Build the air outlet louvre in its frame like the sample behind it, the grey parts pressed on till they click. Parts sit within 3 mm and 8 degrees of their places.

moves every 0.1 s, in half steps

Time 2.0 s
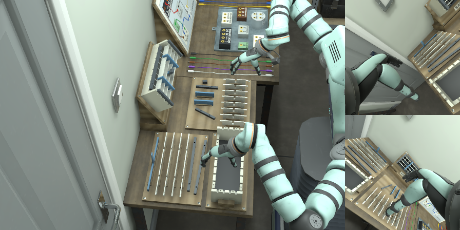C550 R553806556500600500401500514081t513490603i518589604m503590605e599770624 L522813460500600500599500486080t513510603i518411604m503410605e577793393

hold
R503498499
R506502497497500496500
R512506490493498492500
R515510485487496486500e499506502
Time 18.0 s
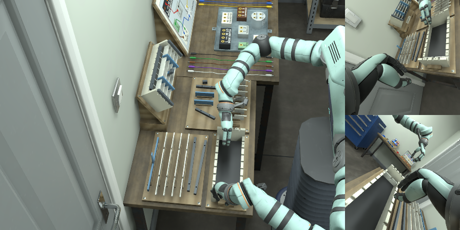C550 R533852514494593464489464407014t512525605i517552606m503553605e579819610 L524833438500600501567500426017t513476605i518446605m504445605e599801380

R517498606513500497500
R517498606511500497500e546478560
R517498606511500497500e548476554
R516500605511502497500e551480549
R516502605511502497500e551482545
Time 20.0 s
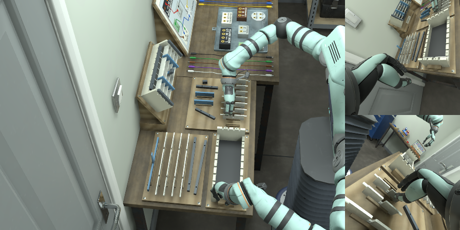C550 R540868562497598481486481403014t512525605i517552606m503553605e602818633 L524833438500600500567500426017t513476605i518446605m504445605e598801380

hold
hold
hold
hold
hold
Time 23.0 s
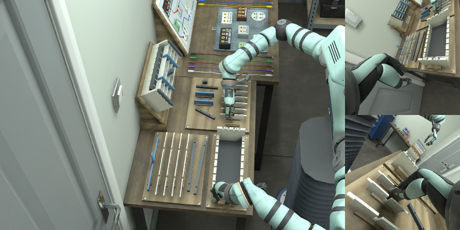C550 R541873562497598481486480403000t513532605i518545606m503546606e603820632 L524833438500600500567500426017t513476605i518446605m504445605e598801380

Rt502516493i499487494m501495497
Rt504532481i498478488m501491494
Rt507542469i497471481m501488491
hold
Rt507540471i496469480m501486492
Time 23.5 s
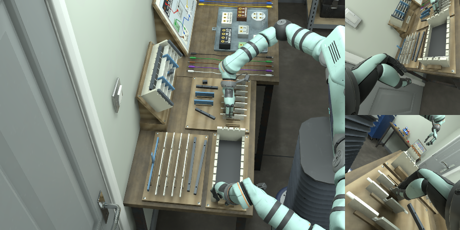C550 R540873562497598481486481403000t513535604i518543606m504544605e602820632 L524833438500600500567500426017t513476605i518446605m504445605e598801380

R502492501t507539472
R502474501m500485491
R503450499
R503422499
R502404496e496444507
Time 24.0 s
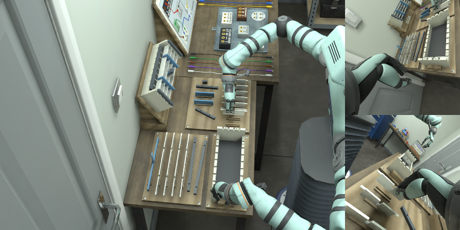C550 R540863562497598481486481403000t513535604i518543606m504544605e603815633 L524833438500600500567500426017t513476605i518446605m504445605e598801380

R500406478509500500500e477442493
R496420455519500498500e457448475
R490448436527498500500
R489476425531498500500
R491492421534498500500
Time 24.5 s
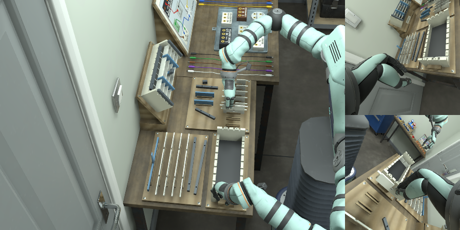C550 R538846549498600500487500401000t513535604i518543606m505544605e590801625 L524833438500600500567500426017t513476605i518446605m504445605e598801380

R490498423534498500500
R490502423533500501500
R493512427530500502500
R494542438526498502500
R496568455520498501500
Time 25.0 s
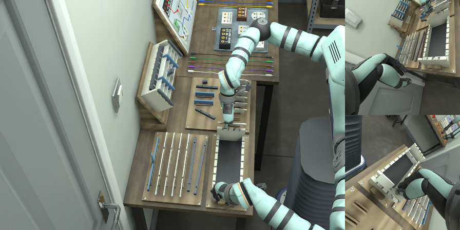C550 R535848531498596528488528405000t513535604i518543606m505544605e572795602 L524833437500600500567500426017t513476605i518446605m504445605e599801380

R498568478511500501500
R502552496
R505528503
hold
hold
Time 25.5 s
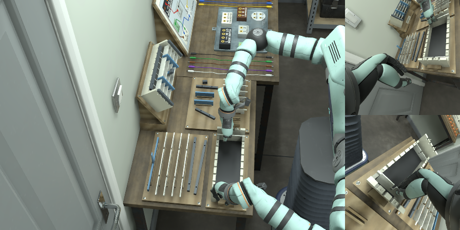C550 R535862527498594535488535407000t513535604i518543606m505544605e569801597 L524833438500600500567500426017t513476605i518446605m504445605e599801380

hold
hold
hold
hold
hold
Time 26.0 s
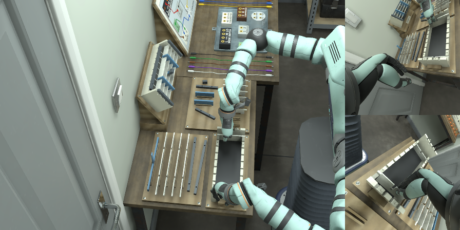C550 R535862527497594535488535407000t513535604i518543606m505544605e569801597 L524833438500600500567500426017t513476605i518446605m504445605e599801380

hold
hold
hold
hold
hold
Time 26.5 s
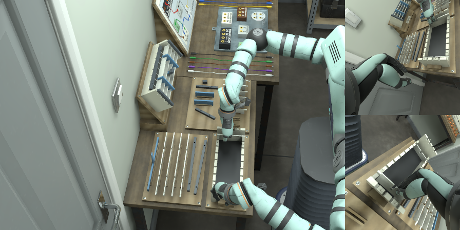C550 R535862527497594535488535407000t513535604i518543606m505544605e569801597 L524833438500600500567500426017t513476605i518446605m504445605e599801380

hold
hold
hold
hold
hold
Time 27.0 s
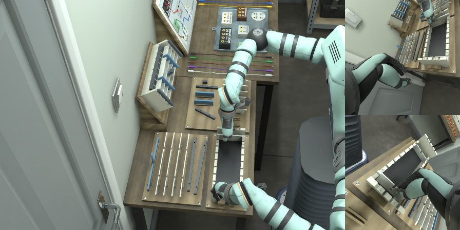C550 R535862527497594535488535407000t513535604i518543606m505544605e569801597 L524833438500600500567500426017t513476605i518446605m504445605e599801380

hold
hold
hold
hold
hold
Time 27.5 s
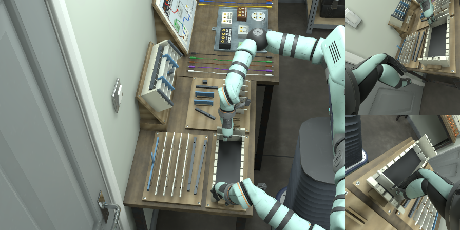C550 R535862527497594535488535407000t513535604i518543606m505544605e569801597 L524833438500600500567500426017t513476605i518446605m504445605e599801380

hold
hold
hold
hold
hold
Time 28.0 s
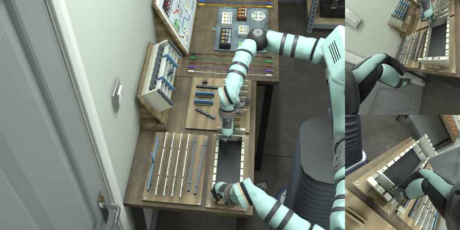C550 R535862527497594535488535407000t513535604i518543606m505544605e569801597 L524833438500600500567500426017t513476605i518446605m504445605e599801380

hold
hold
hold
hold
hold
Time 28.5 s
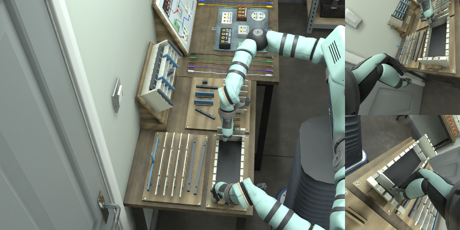C550 R535862527497594535488535407000t513535604i518543606m505544605e569801597 L524833438500600500567500426017t513476605i518446605m504445605e599801380

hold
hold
Rt508539472i496468479m500485491
hold
hold
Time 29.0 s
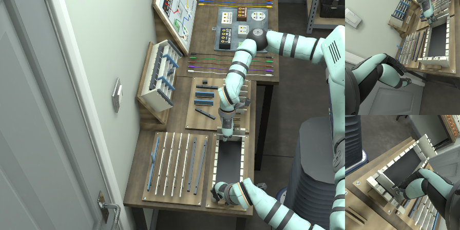C550 R535862527497594535488535407000t514535604i518543606m504544605e569801597 L524833438500600500567500426017t513476605i518446605m504445605e599801380

hold
hold
hold
hold
hold
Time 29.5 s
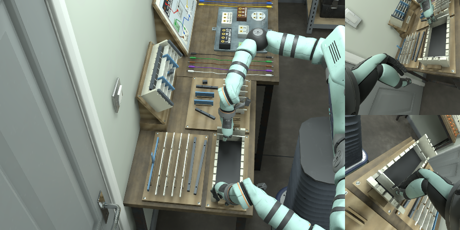C550 R535862527497594535488535407000t514535604i518543606m503544605e569801597 L524833438500600500567500426017t513476605i518446605m504445605e599801380

hold
hold
hold
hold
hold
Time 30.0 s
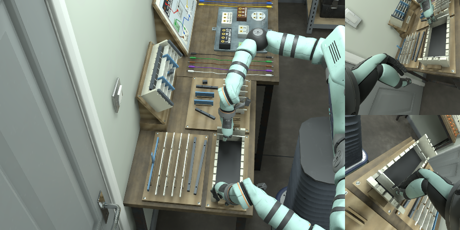C550 R535862527497594535488535407000t514535604i518543606m503544605e569801597 L524833438500600500567500426017t513476605i518446605m504445605e599801380

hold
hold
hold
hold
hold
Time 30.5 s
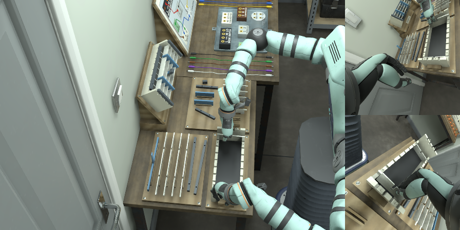C550 R535862527497594535488535407000t514535604i518543606m503544605e569801597 L524833438500600500567500426017t513476605i518446605m504445605e599801380

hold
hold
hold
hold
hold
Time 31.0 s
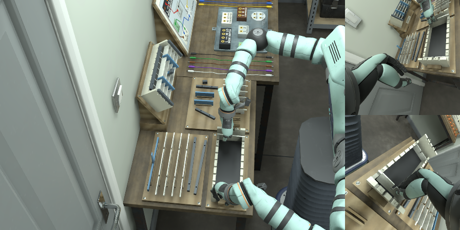C550 R535862527497594535488535407000t514535604i518543606m503544605e569801597 L524833438500600500567500426017t513476605i518446605m504445605e599801380

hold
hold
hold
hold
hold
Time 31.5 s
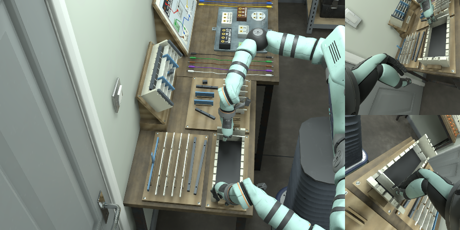C550 R535862527497594535488535407000t514535604i518543606m503544605e569801597 L524833438500600500567500426017t513476605i518446605m504445605e599801380

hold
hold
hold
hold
Rt507539473
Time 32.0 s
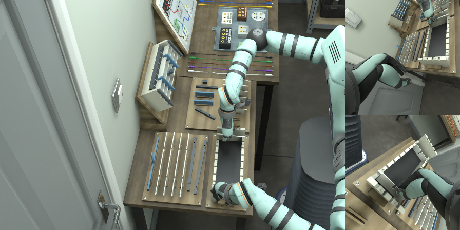C550 R535862527497594535488535407000t514535604i518543606m503544605e569801597 L524833438500600500567500426017t513476605i518446605m504445605e599801380

hold
hold
hold
hold
hold
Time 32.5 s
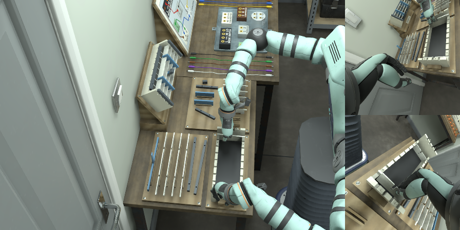C550 R535862527497594535488535407000t514535604i518543606m503544605e569801597 L524833438500600500567500426017t513476605i518446605m504445605e599801380

hold
R500500500501498498500
R498504499500496496500
R500506500500498496500
R502506501
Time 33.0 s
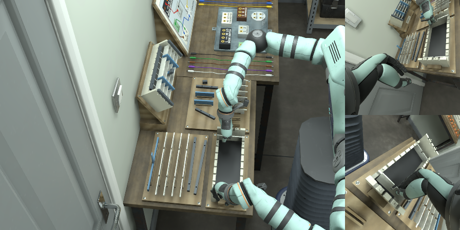C550 R534864527499593535491535407000t514535604i518543606m503544605e569802596 L524833437500600500567500426017t513476605i518446605m504445605e599801380

R506504501
R508504502
R504506502500502496500
R499510502498506490500
R499518502499506493500
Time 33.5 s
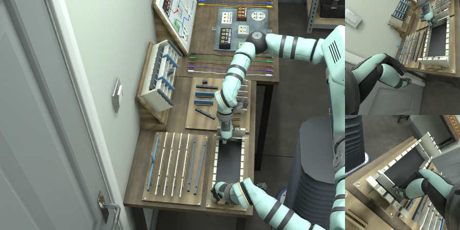C550 R534866527504594535490535407000t514535604i518543606m503544605e569804595 L524833438500600500567500426017t513476605i518446605m504445605e599801380

R499524502500504496500
R501522503499502497500
R504516502
hold
R502500501
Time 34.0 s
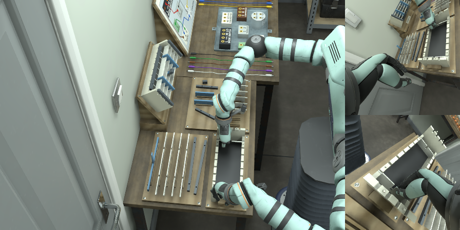C550 R534872527507593535489535407000t514535604i518543606m503544605e569808595 L524833438500600500567500426017t513476605i518446605m504445605e599801380

hold
hold
hold
hold
hold
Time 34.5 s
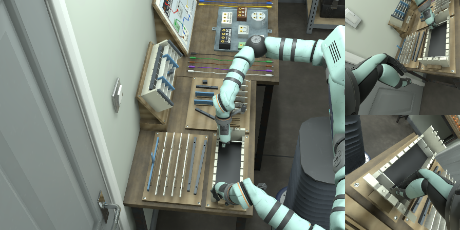C550 R534872527507594535489535407000t514535604i518543606m503544605e569808595 L524833438500600500567500426017t513476605i518446605m504445605e598801380

hold
hold
hold
hold
hold
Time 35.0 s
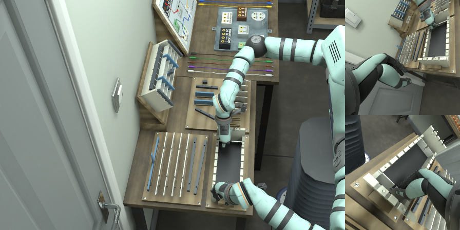C550 R534872527507594535489535407000t514535604i518543606m503544605e569808595 L524833438500600500567500426017t513476605i518446605m504445605e598801380

Rt506539473i496468478m501486492
hold
hold
hold
hold
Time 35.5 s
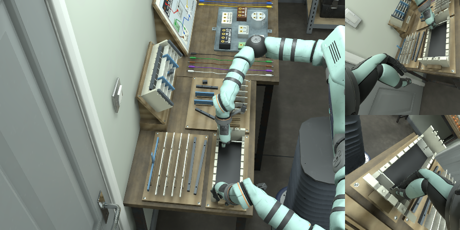C550 R534872527507594535489535407000t514535604i518543606m503544605e569808595 L524833438500600500567500426017t513476605i518446605m504445605e598801380

hold
hold
hold
hold
hold
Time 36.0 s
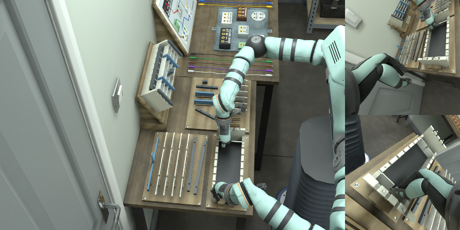C550 R534872527507594535489535407000t514535604i518543606m503544605e569808595 L524833438500600500567500426017t513476605i518446605m504445605e598801380

hold
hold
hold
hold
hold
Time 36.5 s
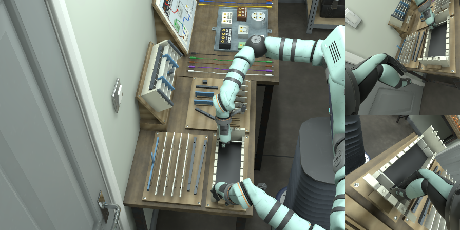C550 R534872527507594535489535407000t514535604i518543606m503544605e569808595 L524833438500600500567500426017t513476605i518446605m504445605e598801380

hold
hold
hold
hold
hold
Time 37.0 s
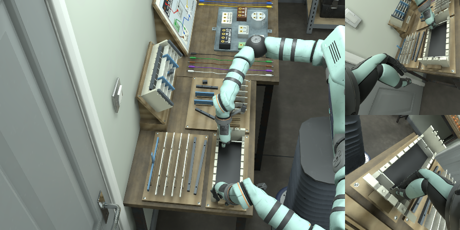C550 R534872527507594535489535407000t514535604i518543606m503544605e569808595 L524833438500600500567500426017t513476605i518446605m504445605e598801380

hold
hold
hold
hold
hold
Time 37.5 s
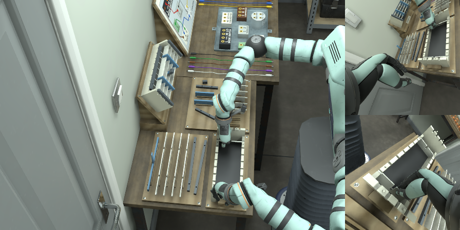C550 R534872527507594535489535407000t514535604i518543606m503544605e569808595 L524833438500600500567500426017t513476605i518446605m504445605e598801380

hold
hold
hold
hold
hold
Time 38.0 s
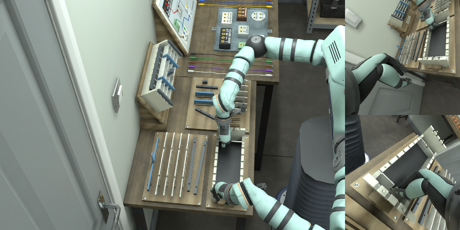C550 R534872527507594535489535407000t514535604i518543606m503544605e569808595 L524833438500600500567500426017t513476605i518446605m504445605e598801380

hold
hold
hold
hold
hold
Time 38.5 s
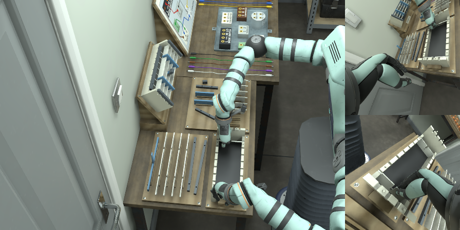C550 R534872527507594535489535407000t514535604i518543606m503544605e569808595 L524833438500600500567500426017t513476605i518446605m504445605e598801380

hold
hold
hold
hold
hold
